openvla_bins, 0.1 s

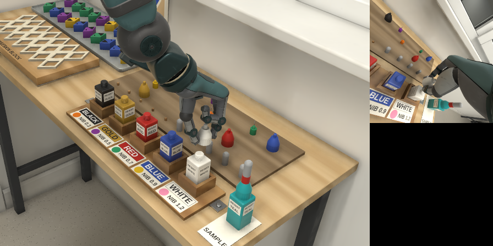R 35 20 828, 1 87 49, 86 -26 44, 10, tips 15 29 124, 15 65 126, 7 44 64. Camera 606, 6 -81 -58

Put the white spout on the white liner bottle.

126 130 125 128 130 128 0 128 128 128 128 128 128 128 128 128
